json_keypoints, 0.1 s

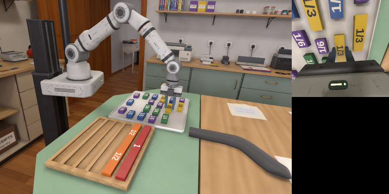R 642 -194 885, -1 0 -100, 98 -21 -1, 29. Base. Camera 547 -1098 1295, -4 93 -37, 100 6 6
{"arm": {"points": [642.7, -194.2, 1004.9, 618.0, -188.9, 885.1, 665.8, -199.3, 884.8]}, "base": [0.0, 0.0, 0.000]}

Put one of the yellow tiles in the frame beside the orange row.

{"arm": {"points": [640.5, -197.0, 1027.7, 620.8, -192.8, 907.8, 658.8, -201.1, 907.6]}, "base": [0.1, 0.0, 0.000]}
